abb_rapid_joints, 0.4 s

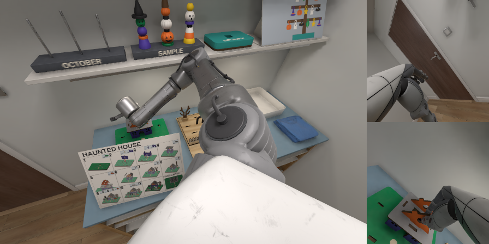R joints 60 68 -93 107 30 -74 111, 635 -417 965, -3 -15 -99, 80 -60 6, 0, tips 17 42 134, 18 58 136, 7 48 68, -11 47 60. L joints -10 52 -20 133 -7 -50 57, 520 354 1042, 46 0 -89, -89 0 -46, 104, tips 9 10 133, 25 -112 135, 6 -113 135, -11 -113 131. Torso joints 869. Base. Head -58 47. Camera 97 -68 1567, 36 -58 -73, -85 -53 0
T_ROB_R: MoveAbsJ [59.6,67.8,-93.0,107.2,30.3,-73.6,110.6], vmax, fine, tool0;
T_ROB_R: g_MoveTo 0.0;
T_ROB_R: Set_thumb [17.2,42.2,134.1];
T_ROB_R: Set_index [18.1,57.6,135.8];
T_ROB_R: Set_middle [7.1,48.3,68.2];
T_ROB_R: Set_ring [-10.7,47.1,59.9];
T_ROB_L: MoveAbsJ [-10.3,52.3,-19.5,132.9,-7.0,-50.0,57.4], vmax, fine, tool0;
T_ROB_L: g_MoveTo 103.7;
T_ROB_L: Set_thumb [8.8,9.9,133.1];
T_ROB_L: Set_index [24.9,-112.4,134.9];
T_ROB_L: Set_middle [6.5,-112.6,135.3];
T_ROB_L: Set_ring [-11.3,-113.1,131.3];
Set_torso [868.6];
Set_base [0.0,0.0,0.0];
Set_head [-58.1,47.0];

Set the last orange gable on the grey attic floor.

T_ROB_R: MoveAbsJ [58.7,67.4,-93.3,107.4,27.8,-74.4,112.2], vmax, fine, tool0;
T_ROB_R: Set_thumb [22.2,73.2,119.1];
T_ROB_R: Set_index [24.1,25.6,118.6];
T_ROB_R: Set_middle [7.1,47.8,68.6];
T_ROB_R: Set_ring [-10.7,46.5,60.3];
T_ROB_L: MoveAbsJ [-10.3,52.3,-19.5,132.8,-7.0,-50.1,57.4], vmax, fine, tool0;
Set_base [0.0,0.1,0.0];
